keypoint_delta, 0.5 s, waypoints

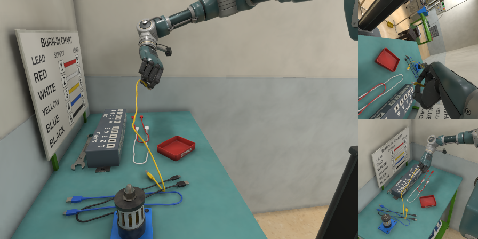R -105 173 672, -33 89 -31, 60 -6 -80, 0, tips 18 36 106, 19 55 108, 7 45 63, -10 43 55, -22 42 51. Base. Camera 1194, 2 39 92, 100 -4 0

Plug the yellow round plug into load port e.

R498507537455483540441482524t500507497i501494496m500500500r500500500l500500500 B500500500
